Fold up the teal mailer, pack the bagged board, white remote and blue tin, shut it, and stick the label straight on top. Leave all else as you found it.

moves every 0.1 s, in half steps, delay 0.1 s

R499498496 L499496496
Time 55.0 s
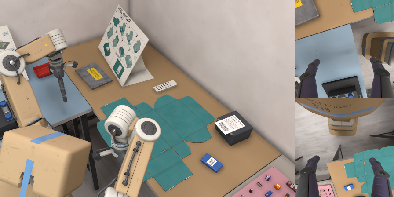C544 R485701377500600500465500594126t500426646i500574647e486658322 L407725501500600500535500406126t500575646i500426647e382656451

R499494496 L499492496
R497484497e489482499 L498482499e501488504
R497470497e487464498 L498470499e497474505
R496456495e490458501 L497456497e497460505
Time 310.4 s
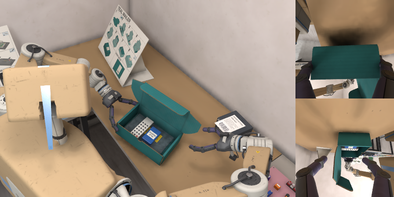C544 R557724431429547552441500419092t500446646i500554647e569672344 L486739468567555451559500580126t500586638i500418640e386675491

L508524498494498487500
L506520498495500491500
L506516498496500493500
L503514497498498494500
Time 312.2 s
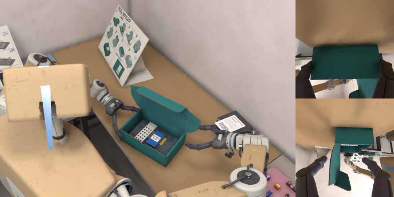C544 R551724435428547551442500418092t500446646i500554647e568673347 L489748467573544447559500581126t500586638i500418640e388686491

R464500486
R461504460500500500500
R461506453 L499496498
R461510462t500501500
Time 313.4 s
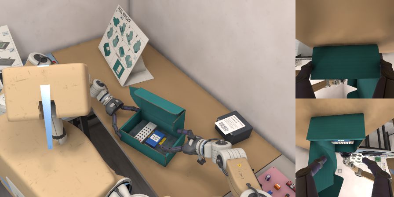C544 R528726431437547562430500429092t500446646i500554647e571676331 L489748468573544447559499580126t500586638i500418640e388686491

R473488542500520500500
R481488541502520499500t500501500
R488492543502520499500t500499500
R491494540500518500500t500498500
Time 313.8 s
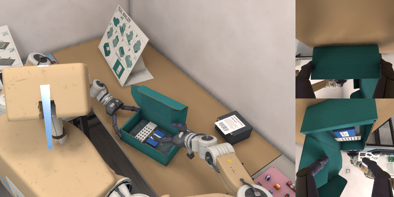C544 R523724440447547571420500440088t500449646i500554647e570677335 L489748468573544447559499581126t500586638i500418640e388686491

R496496543500518500500t500497500
R502496539500518500500t500497500 L499496496500502500500t500481508i500534509
R501498525502512499500t500496500 Lt500494503i500511505
Rt500496500 Lt500501499i500499499
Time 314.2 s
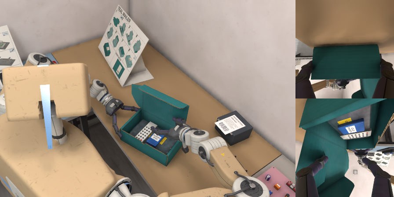C544 R523724450457547577413500451090t500448646i500554647e569678342 L489748468573544447559500581126t500588637i500418640e388686491

R499498496t500496500 Lt500502498i500496498
R494498487t500496500 Lt500503497i500494497
R485500471t500496500 Lt500506495i500490494
R478500456 Lt500507496i500491495
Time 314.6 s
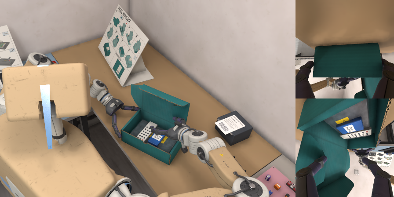C544 R522724448457546578412500452093t500445646i500554647e569678342 L489747467573544447559500581126t500591634i500413638e388686491

R474500447 Lt500504498i500493496
R474500441e505494463
R482502434t500501500e504496453
R495504435t500508500i500495500
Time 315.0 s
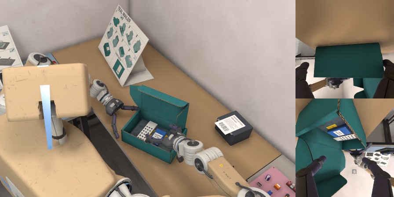C544 R517725437458546578412500452095t500443646i500554647e570679334 L489747467573544447559500581126t500596631i500405633e388686491

R512510442t500514500i500489500
R527518452t500511500i500489500
R531522465t500507500i500489500
R525522480t500503500i500488500
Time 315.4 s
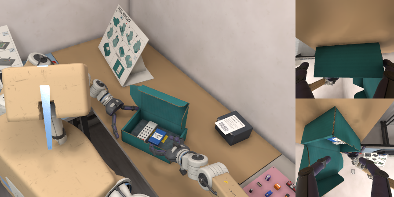C544 R521728426457546578412500452072t500456646i500544647e570680322 L489747467573544447559500581126t500596631i500405633e388686491

R517518488498496499500t500504500i500488500
R511510495498494499500t500505500i500495500 L498498501
R510504497497488497500t500503500 L494498502
R512504498494482495500t500508499i500487497 L489498505500498500500
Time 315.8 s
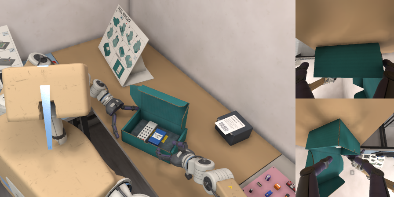C544 R524731424455547576414500449056t500461646i500533647e570681319 L489748468573544447559500581126t500596631i500405633e388686491

R517504501494478494500t500505500i500497500 L476496516
R518504503494476494500t500505500 L465496523500498500500t500495505i500506504
R516502504491474492500t500503500i500504501 L465492523498498501500t500489509i500512508
R514500506491474492500t500502500 L474486518498498501500t500488509
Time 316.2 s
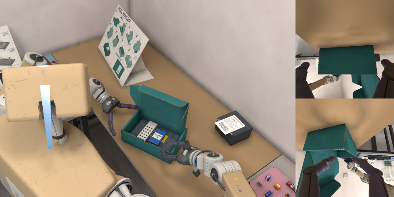C544 R528733424446553565423501436046t500467646i500529647e571679323 L484747471573544448558500582126t500593634i500407635e384686490

R515500508491474492500 L485478513t500486509i500511507
R514500510494476494500 L494470508t500488507i500513507
R509498510494480494500 L498462507t500490505i500512506
R507498508494484495500 L500458506t500492502i500511503
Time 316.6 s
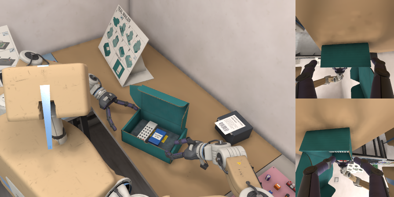C544 R531734426438559552436501423046t500468646i500531647e571675332 L481743474574544448557500582126t500577645i500422644e381683490

R504498505497488497500 L498456507t500494501i500510502
R501498502498492499500 L494456508t500496500i500506500
L488454516t500495500i500505500
R499496498499500498500 L483452528502500501500t500498500
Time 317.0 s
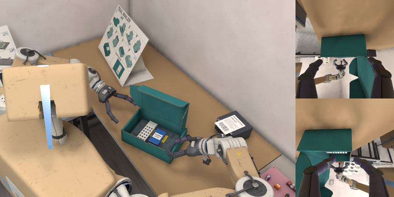C544 R531734427435561545443500418046t500468646i500531647e570672339 L480733477574544448557501582117t500568646i500434647e378678490

L478452544503500503500t500497500
R499498498 L475456549503500503500t500500501i500504501
L482470537503502503500t500494501i500511502
L489482520t500490502i500518502
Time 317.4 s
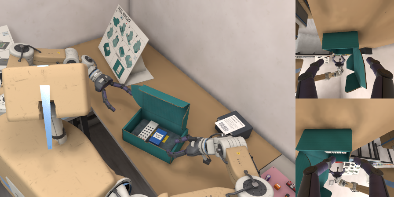C544 R531734427435561545443500418046t500468646i500531647e570672339 L476725486573546450557500582111t500566647i500438647e375674490

L497492505t500500499i500496499
hold
L499498498
hold
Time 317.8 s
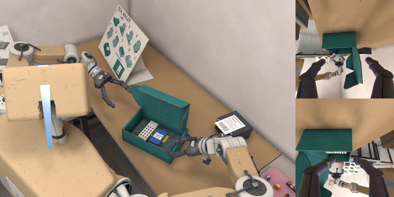C544 R531734427436561545443500418046t500468646i500531647e570672339 L475724488572547449558500582110t500564646i500438647e376673490

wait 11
L501496496
hold
hold
hold
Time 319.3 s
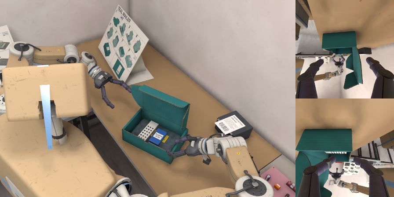C544 R531734427436561545442500418046t500468646i500531647e570672339 L475724487572547449558500582112t500565646i500436647e376673490

R505498503500498500500
R513498509500494500500
R519500513500492500500 L499498498
R521502514500490500500
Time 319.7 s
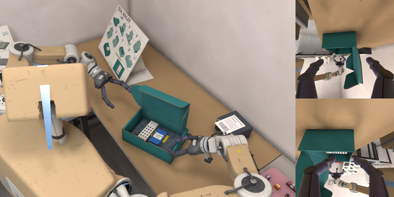C544 R533734428434561544445500417046t500468646i500531647e569672341 L475724487572547449558500582112t500565646i500436647e376673490

R516504510
R508504506502496499500
R502508499
R499510498500500500500 L501496496500498500500
